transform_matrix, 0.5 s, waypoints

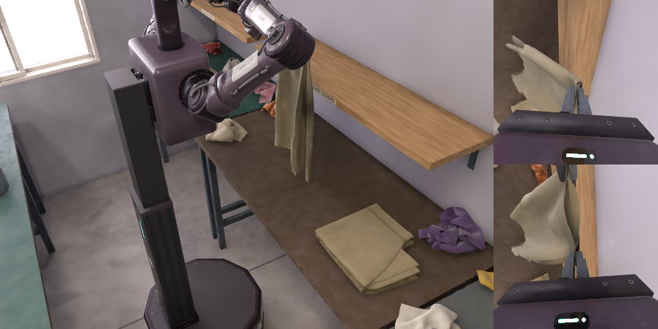R 470 -66 546, 68 19 -71, 72 1 69, 4. L 468 77 545, 68 -19 -71, 72 1 69, 6. Base. Camera -308 -1303 1176, 32 74 -59, 89 -45 -7
right matrix: -0.139 0.720 0.680 0.470 0.981 0.008 0.192 -0.066 0.133 0.694 -0.707 0.546; gripper: 0.004
left matrix: 0.128 0.719 0.683 0.468 0.982 0.005 -0.190 0.077 -0.140 0.695 -0.706 0.545; gripper: 0.006
base: 0.000 0.000 0.000

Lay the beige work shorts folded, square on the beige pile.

right matrix: -0.140 0.718 0.682 0.469 0.981 0.005 0.196 -0.071 0.137 0.696 -0.705 0.546; gripper: 0.000
left matrix: 0.128 0.718 0.684 0.467 0.982 0.002 -0.187 0.072 -0.136 0.696 -0.705 0.546; gripper: 0.007
base: -0.007 -0.079 0.003
